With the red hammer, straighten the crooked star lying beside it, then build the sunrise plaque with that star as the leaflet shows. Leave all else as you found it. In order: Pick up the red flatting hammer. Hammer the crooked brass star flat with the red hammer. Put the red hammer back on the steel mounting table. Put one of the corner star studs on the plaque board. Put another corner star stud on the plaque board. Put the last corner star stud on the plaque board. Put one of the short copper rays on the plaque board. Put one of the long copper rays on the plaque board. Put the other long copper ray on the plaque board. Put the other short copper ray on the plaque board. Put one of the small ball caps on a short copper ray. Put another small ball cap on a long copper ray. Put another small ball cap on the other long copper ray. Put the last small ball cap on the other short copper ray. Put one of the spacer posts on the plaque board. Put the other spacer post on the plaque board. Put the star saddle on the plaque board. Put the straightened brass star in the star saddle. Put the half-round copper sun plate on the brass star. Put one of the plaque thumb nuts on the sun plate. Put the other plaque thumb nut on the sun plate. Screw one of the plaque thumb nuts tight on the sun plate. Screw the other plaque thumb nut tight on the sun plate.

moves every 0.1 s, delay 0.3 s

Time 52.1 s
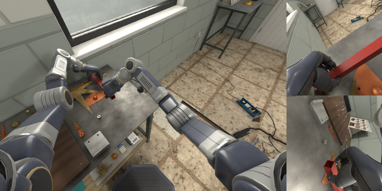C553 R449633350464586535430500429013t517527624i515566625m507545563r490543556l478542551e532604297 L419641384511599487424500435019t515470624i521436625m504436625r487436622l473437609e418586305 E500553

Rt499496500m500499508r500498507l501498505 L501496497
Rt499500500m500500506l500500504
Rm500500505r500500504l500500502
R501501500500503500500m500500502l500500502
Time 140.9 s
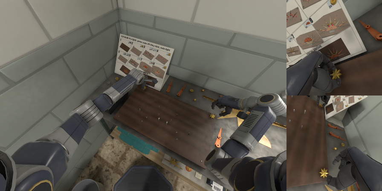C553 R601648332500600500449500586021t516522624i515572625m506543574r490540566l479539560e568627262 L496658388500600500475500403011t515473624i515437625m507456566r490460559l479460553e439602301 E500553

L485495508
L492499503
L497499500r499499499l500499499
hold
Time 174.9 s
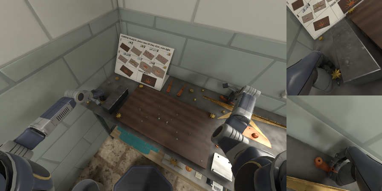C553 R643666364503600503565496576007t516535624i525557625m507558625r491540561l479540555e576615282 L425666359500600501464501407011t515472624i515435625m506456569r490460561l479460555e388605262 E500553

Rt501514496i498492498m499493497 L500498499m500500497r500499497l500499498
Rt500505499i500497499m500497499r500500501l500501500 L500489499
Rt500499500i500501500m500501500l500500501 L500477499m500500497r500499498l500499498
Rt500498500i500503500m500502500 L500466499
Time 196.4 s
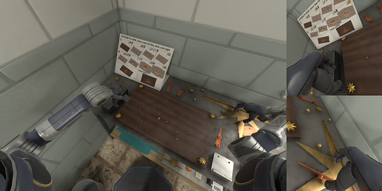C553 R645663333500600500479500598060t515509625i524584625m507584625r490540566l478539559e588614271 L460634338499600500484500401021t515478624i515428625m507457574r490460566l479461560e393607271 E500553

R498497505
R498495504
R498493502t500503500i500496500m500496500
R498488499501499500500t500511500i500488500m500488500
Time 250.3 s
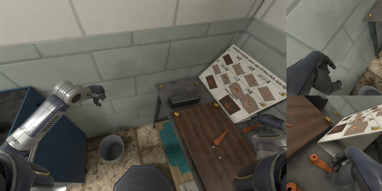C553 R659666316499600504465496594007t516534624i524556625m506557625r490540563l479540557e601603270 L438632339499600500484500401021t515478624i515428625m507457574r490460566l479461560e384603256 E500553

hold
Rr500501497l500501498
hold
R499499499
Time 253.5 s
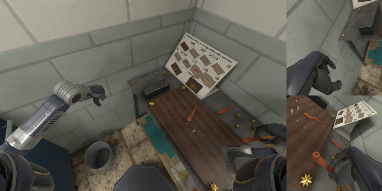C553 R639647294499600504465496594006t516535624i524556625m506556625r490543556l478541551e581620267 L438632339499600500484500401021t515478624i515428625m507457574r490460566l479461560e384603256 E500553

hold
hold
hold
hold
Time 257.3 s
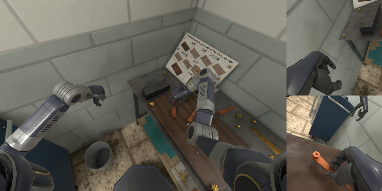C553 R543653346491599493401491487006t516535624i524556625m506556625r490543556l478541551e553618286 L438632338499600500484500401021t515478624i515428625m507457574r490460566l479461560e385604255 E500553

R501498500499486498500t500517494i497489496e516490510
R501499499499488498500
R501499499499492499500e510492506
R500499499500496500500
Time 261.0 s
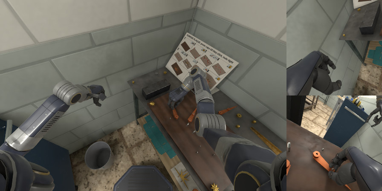C553 R544661347496599487409491460006t516535624i524556625m506556625r490543556l478541551e560611293 L438632338499600500484500401021t515478624i515428625m507457574r490460566l479461560e385603255 E500553

R501499499
hold
hold
hold
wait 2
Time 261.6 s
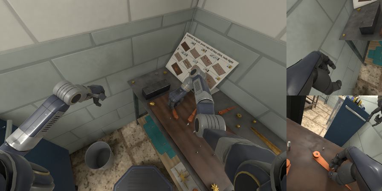C553 R544661347496599487409491460006t516535624i524556625m506556625r490543556l478541551e560611293 L438632338499600500484500401021t515478624i515428625m507457574r490460566l479461560e385603255 E500553

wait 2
Rt499512496i498492497m500494497
Rt500503499i500498499m500498499
Rt500499500i500501500m500501500
Rt500498500i500502500m500502500
Rt500497500i499503500m500503500
Rt500496500i500505500m500505500
Ri500506500m500506500r500499502l501498503
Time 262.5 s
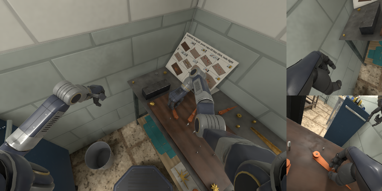C553 R544661347497599487409492460010t516534624i524559626m506558626r490543556l478541551e560611293 L438632338499600500484500401021t515478624i515428625m507457574r490460566l479461560e385603255 E500553

Rm500504500r500498506l500498505
Ri500501500r500499504l500499504
Rr500497504l500499505
Rr500498504
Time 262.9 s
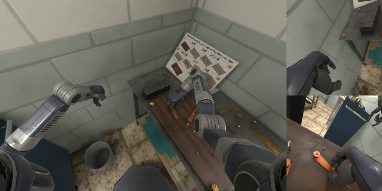C553 R544661347497599487409492460020t515530624i524565626m506564626r490542559l478540553e560611293 L438632338499600500484500401021t515478624i515428625m507457574r490460566l479461560e385603255 E500553

Rl501500504
R500497499l501500502
R501488499500501500500r500501501
R507479499500504500500t500495500i500505500m500504500r500501501
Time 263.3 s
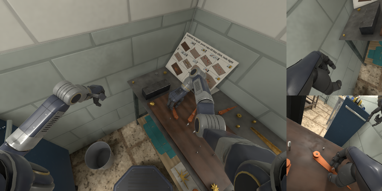C553 R544661347497599487409492460020t515530624i524564626m506564626r490539564l478539558e560611293 L438632338499600500484500401021t515478624i515428625m507457574r490460566l479461560e385603255 E500553

R525474499501512500500r500501501
R543474498501521500500e524505488
R555478497502527500500r500500501e528505484
R560484497502529500500
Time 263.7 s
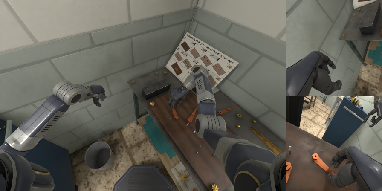C553 R549654347496599488406492468026t515526624i524568626m506567626r490540565l479539560e562612292 L438632338499600500484500401021t515478624i515428625m507457574r490460566l479461560e385603255 E500553

R560489497502530499500
R560495497501530499500
R560498498501530498500
R560499498502530498500
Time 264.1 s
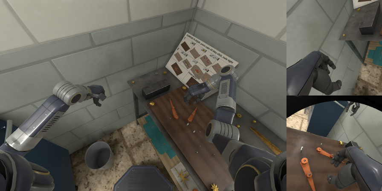C553 R573646347492599494401492511029t515525624i524569626m506568626r490540566l479539560e572614285 L438632338499600500484500401021t515478624i515428625m507457574r490460566l479461560e384603255 E500553

R560500497502530498500
R560502497501530498500
R560507498501530497500
R557513498501530497500
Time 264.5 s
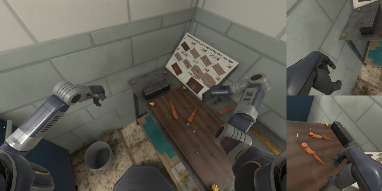C553 R600646346492600500416493554029t515525624i524569626m506568626r490540566l479539560e580614280 L438632338499600500484500401021t515478624i515428625m507457574r490460566l479461560e384603255 E500553

R551516498500527497500
R544516498500522497500
R532513499501517497500
R521509499501511498500
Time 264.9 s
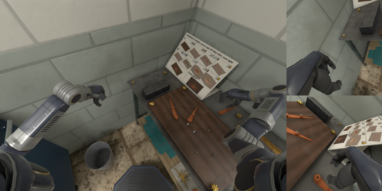C553 R625651346495600503447495585029t515525624i524569626m506568626r490540566l479539560e586612278 L438632338499600500484500401021t515478624i515428625m507457574r490460566l479461560e384603255 E500553

R509504500500505499500
R502500500
hold
hold
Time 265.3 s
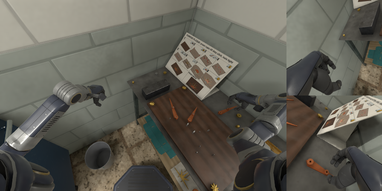C553 R635656346497600504463496593029t515525624i524569626m506568626r490540566l479539560e588610277 L438632338499600500484500401021t515478624i515428625m507457574r490460566l479461560e384603256 E500553

hold
hold
R498499499
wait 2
R499500500
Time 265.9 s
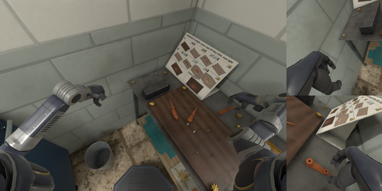C553 R635656346498600503463496593029t515525624i524569626m506568626r490540566l479539560e588611277 L438632338499600500484500401021t515478624i515428625m507457574r490460566l479461560e384603255 E500553

R499505500
R499512501
R499517500
R500518500501500499500t500502500i500497500m500498500
R500516499t500505499i500496499m500497499r500500499
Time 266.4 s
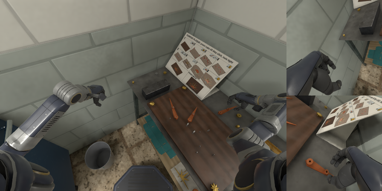C553 R635659346498600503463496593029t515525624i524569626m506568626r490540566l479539560e588611277 L438632338499600500484500401021t515478624i515428625m507457574r490460566l479461560e384603256 E500553

R499513499t500502500i500498500m500498500r499500500
Rt500505499i500497499m500497499r500500499
R499501499t500499501i500501500m500501500r500500501
Rt500503499i500498499m500498499r500500499l500500499
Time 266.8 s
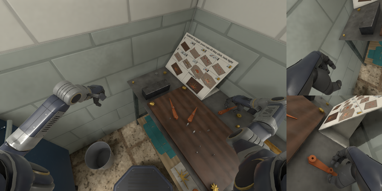C553 R635665346499600504463496593023t515528624i524566625m506566625r490540566l479539560e587611276 L438632338499600500484500401021t515478624i515428625m507457574r490460566l479461560e384603255 E500553

Rt500508498i499495499m500495499r500500498l500500498
Rt501515495i499491498m500491497r500500497l501500497
Rt501515495i499492498m500492497r500500497
Rt501512497i499494499m499494498r500500497l501501497
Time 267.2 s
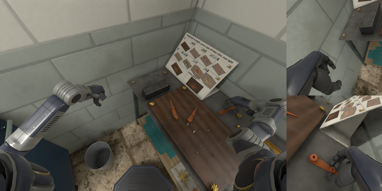C553 R635666347499600504463496593020t515530623i524565625m506565625r490540565l479539559e587611277 L438632338499600500484500401021t515478624i515428625m507457574r490460566l479461560e384603256 E500553

Rt501511497r500500497
Ri499493498m500493498r500500497l500500498
Rt501512496i499492498m500492498r500500497l500500498
Rm500492497l500500498
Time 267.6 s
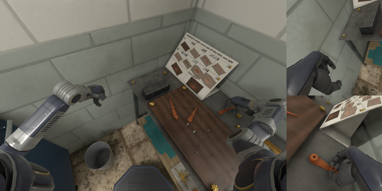C553 R635667346499600504463496593008t516537622i523560624m506560624r490540562l479539556e587611276 L438632338499600500484500401021t515478624i515428625m507457574r490460566l479461560e384603255 E500553

Rt500513496i499492498m500492497r500501498l500501498
hold
Rt500515495m500492497r500501499l500501499
hold
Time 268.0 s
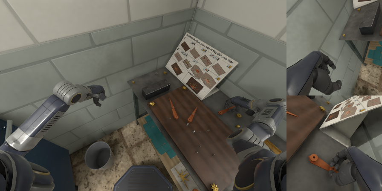C553 R635666347499600504463496593007t516537623i523559625m506560624r490540558l479540552e587611276 L438632338499600500484500401021t515478624i515428625m507457574r490460566l479461560e384603255 E500553

Rr500501499l500501499
hold
R500500499
R501500499i499492497m499491496r499501499
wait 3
Lt500501501i500498501m500500501
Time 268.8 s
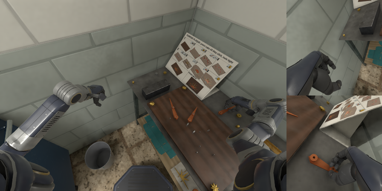C553 R635666347499600504463496593007t516537623i524558625m506560625r490542556l478541551e588611277 L438632338499600500484500401021t515478624i515428625m507457574r490460566l479461560e384603256 E500553

Lt500508502i501490502m499500509
Lt500520502i502479501m498486535
Lt500528499i506473498m498458547
Lt501525497i505480498m500445539
Li506488498m502454516
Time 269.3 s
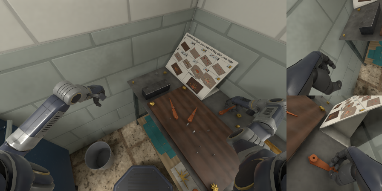C553 R635666347499600504463496593007t516537623i524558625m506560625r490542556l478541551e588611277 L438632338499600500484500401029t515483625i516421627m506457580r490460566l479461560e384603256 E500553

Li503495499m502475502
Lm501489499
Lt500501500
hold
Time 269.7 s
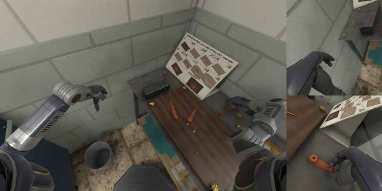C553 R635666347499600504463496593007t516537623i524558625m506560625r490542556l478541551e588611277 L438632338499600500484500401096t515510623i522396625m506401626r490460566l479461560e384603256 E500553

Lt500494501i501502501m500502500
R499492499 L510501499500505500500t500487502i501511501m500511500
R498482499 L522503500500510500500t500487501i500511501m500512500
R487473500 L538506502501517500500t500488500i500511500m500511500
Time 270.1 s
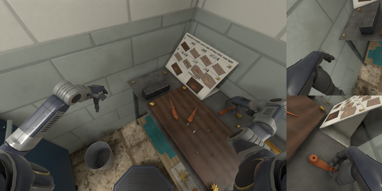C553 R635666347499600504463496593007t516537623i524558625m506560625r490542556l478541551e588611277 L438632338499600500484500401096t515511623i523395625m506395625r490460566l479461560e384603256 E500553

R472468500 L552507502501524499500t500490500i500510500m500512500
R463470499t501515495m500489496r500501500 L559508502501528499500t500488500i500510500m500512500e511494536
R463474499t500515494i499499500m500488495 L560509503501529499500t500487500i500510500m500512500e514492540
R469481499 L561509503501529499500t500489500i500510500m500512500e520493541
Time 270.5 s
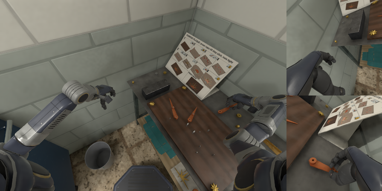C553 R629656347499600504463496593004t516538623i523553623m506560625r490542556l478541551e583615275 L454634339500600501460500408069t515494625i524410626m506410626r490460566l479461560e387604264 E500553

R478487499 L563509503501529499500t500491500i500511500m500512500e526493542
R488492499t498513495i500496499m499488495 L563509503501529498500t500496500m500504500e531491542
Ri499494498 L563508503501529498500t500496499i500503499m500502499r500500499l500500499
L562508503501529498500t499500500i500503500m500502500r499500500l500499500
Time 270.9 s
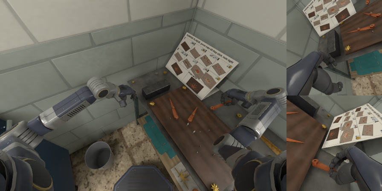C553 R616648346499600504463496593002t518541622i523556624m506559625r490543556l478541551e575620273 L481638341500600501425501434041t515481625i524424626m506426626r490460566l479461560e396600282 E500553

Rt497511496m500487494 L562509503501529499500t500499500i500502500m500502500
Ri500497499 L558508503501527498500t500492498i500506499m500504499r500500498l500500499
L553507502500525498500t500499500i500501500m500501500r501500500l500501500
L541505501500519498500t500493499i500504499m500504499r500500499l500500499e545492516
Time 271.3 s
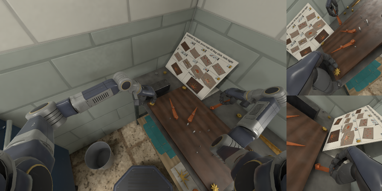C553 R615647346499600504463496593000t517542622i522552623m505559626r490543556l478541551e575621273 L508643343502600501404502472034t515478625i524429626m506429625r490460566l479461559e414596299 E500553

Rt496510496i500499500m500486493 L528503500501513499500t500501500i500499500m500500501r500500501l500500501
L514501500501507499500t501493499i500504499m500503499r500500499l500500499
Lt500503501i500499501m500499501r500500501l501500501
hold
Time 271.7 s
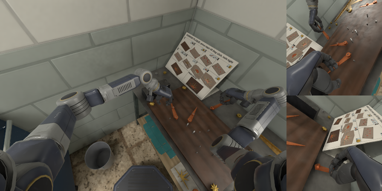C553 R615647346499600504463496593000t517542622i523550623m505559626r490543556l478541551e574621273 L527645344503600500400503502025t515472624i524432625m506432625r490460565l478461559e433593306 E500553

hold
hold
Rt496510496m500485492
hold
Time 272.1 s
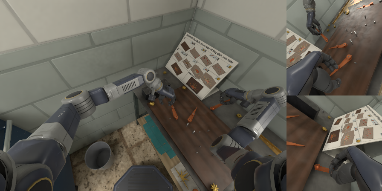C553 R615647346499600504463496593000t517542622i523550623m505559626r490543556l478541551e574621273 L528645344504600500400504504028t515474624i524431626m506431626r490460566l479461560e435593307 E500553

L498499499
hold
hold
Ri500501500m499485491 L499500499
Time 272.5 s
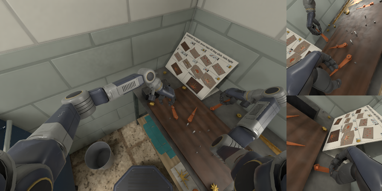C553 R615647346499600504463496593000t516541622i522550623m506559626r490543556l478541551e574621273 L528646344504600500400504504028t515475624i524431626m506431626r490460566l479461560e435593306 E500553

hold
B500500499
Rt496510496i499498499 B500500493
B500500484
B500500474
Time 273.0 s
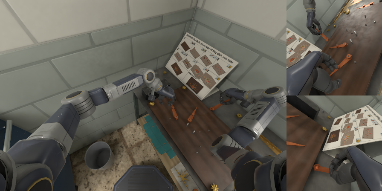C553 R615647346499600504463496593000t516541622i522551623m506559626r490543556l478541551e574621273 L528646344504600500400504504029t515475624i524431626m506431626r490460566l479461560e435593306 E500553

B500500466
B499500457
B499499449
B500499442
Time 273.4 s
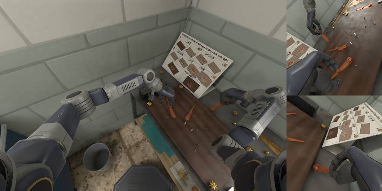C553 R615647346499600504463496593000t515541622i522549622m507559626r490543556l478541551e575621272 L528646344504600500400504504029t515475624i524431626m506431626r490460566l479461560e436593307 E500553

B500500436
B499500431
B499500426
B500500423
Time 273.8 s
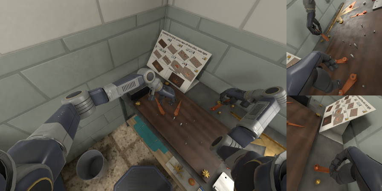C553 R615647346499600504463496593000t515541622i522549622m507559626r490543556l478541551e576621271 L528646344504600500400504504029t515475624i524431626m506431626r490460566l479461560e437593308 E500553

B500499421
B499499420
B499500419
B500500420
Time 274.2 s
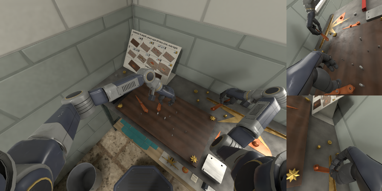C553 R615647346499600504463496593000t515541622i522549622m507559626r490543556l478541551e576621271 L528646344504600500400504504029t515475624i524431626m506431626r490460566l479461560e438593308 E500553

B500499423
B499499427
B499500432
B500500437
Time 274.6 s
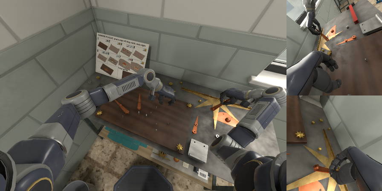C553 R615647346499600504463496593000t515541622i522549622m507559626r490543556l478541551e576621271 L528646344504600500400504504029t515475624i524431626m506431626r490460566l479461560e437593308 E500553

B500500443
Rt499511496 B500500450
B499500458
B499499466
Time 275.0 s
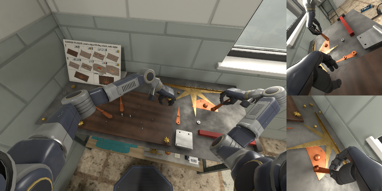C553 R615647346498600504463496593000t514540623i522549622m507559626r490543556l478541551e575621271 L528646344504600500400504504029t515475624i524431626m506431626r490460566l479461560e436593308 E500553

B500500475
B500500485
B500500494
hold
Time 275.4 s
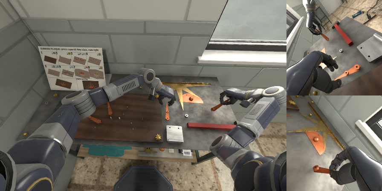C553 R615647346499600504463496593000t514539623i522549622m507559626r490543556l478541551e575621273 L528646344504600500400504504029t515475624i524431626m506431626r490460566l479461560e435593307 E500553

Rt501511496
hold
hold
L500509498
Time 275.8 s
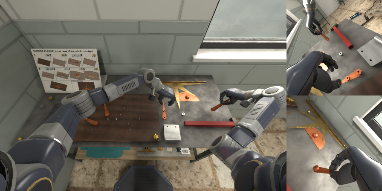C553 R615647346499600504463496593000t514539623i522549622m507559626r490543556l478541551e574621273 L528646344504600500400504504029t515475624i524431626m506431626r490460566l479461560e435593306 E500553

L500519498
L499522498500501500500
L499518499
L499510499
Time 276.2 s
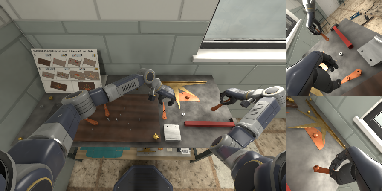C553 R615647346499600504463496593000t515539623i522550622m507559626r490543556l478541551e574621273 L528649344504600500400504504029t515475624i524431626m506431626r490460566l479461560e436595305 E500553

hold
hold
hold
hold
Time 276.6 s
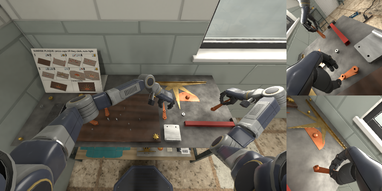C553 R615647346499600504463496593000t515539623i522550622m507559626r490543556l478541551e574621273 L528655344504600500400504505029t515475624i524431626m506431626r490460566l479461560e437597304 E500553

L500506499
L500514498
L499519498500501500500
L499519499t500498500i500502500m500501500
Rt502511496m499484491 L500517498t500494499i500504499m500504499r500500499l500500499
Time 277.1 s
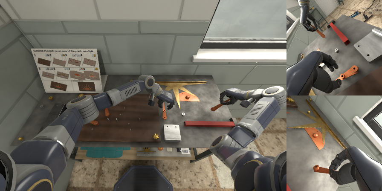C553 R615647346499600504463496593000t515539623i522550622m507559626r490543556l478541551e574621273 L529658343504600500400504505029t515475624i524431626m506431626r490460566l479461560e438599304 E500553

L499513499t500499500i500501500m500501500l499500500
L498507499t499500500i500501500m500501500l499500500e503499501
Lt500501500l500500501
Lr500500501l501500500
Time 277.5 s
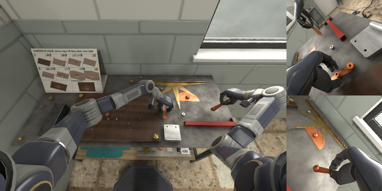C553 R615647346499600504463496593001t516538623i522550622m509559626r490543556l478541551e574621273 L529666344504600500400504506022t515471624i524434625m506433625r490460566l479461559e440602302 E500553

Lt500498501i500505500m500505500
Lt500497501i500505500
Li500506500m500506500
Lt500495500i500506500m500506500
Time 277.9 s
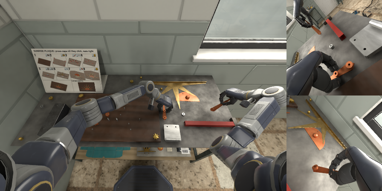C553 R615647346499600504463496593001t516538623i522550622m509559626r490543556l478541551e574621273 L529666344504600500400504506021t515471624i524435626m506434626r490460566l479461560e440601303 E500553

Lt500494500i500506500m500506500
Rt502513496m496485491 Lt500493500i500506500m500506500
Lt500494499i500502499m500506499
Lt500493498i499504499m500502499
